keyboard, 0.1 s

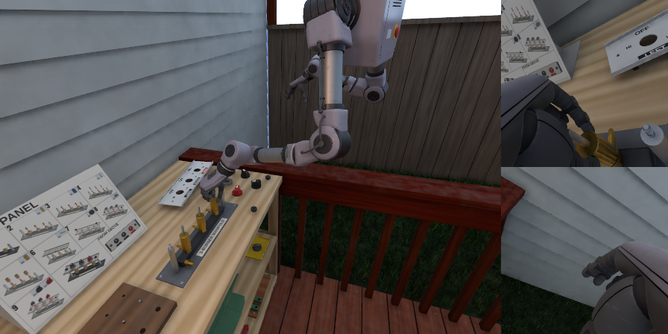R 239 400 1462, 0 100 0, -81 1 59, 96, tips 15 -12 123, 26 105 124, 5 106 125, -16 106 122, -40 102 103. L -167 587 801, 1 100 -1, 99 -1 10, 11, tips 12 -28 124, 22 -65 125, 5 -44 68, -11 -40 60, -27 -38 55. Base. Camera 686, -2 49 87, 100 4 0

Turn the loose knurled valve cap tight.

L> e10 x11
